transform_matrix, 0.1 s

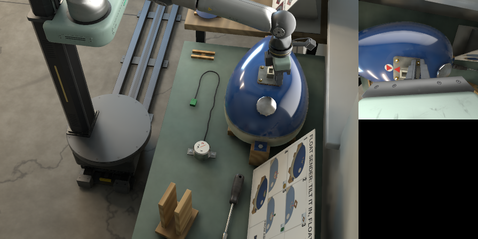R 748 -244 225, 9 -3 -100, 22 -97 5, 10. Camera 680 -1315 1399, -14 59 -80, 98 19 -4
matrix: 0.972 0.221 0.086 0.748 0.224 -0.974 -0.030 -0.244 0.077 0.049 -0.996 0.225; gripper: 0.010

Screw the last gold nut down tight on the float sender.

matrix: 0.987 -0.135 0.091 0.748 -0.133 -0.991 -0.031 -0.244 0.094 0.019 -0.995 0.225; gripper: 0.007
